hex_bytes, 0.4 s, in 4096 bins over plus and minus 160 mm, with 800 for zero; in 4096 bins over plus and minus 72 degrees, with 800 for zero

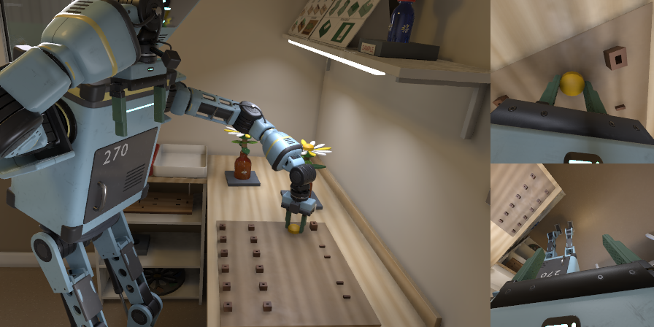R -191 214 731, 0 100 0, -38 0 -92, 110. L 233 705 1205, -1 100 1, 87 2 -49, 44. Base. Camera 733, 3 36 93, 100 -7 0

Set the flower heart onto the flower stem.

8008008008008008000008FE67A42E8007FF6B7B01800800800
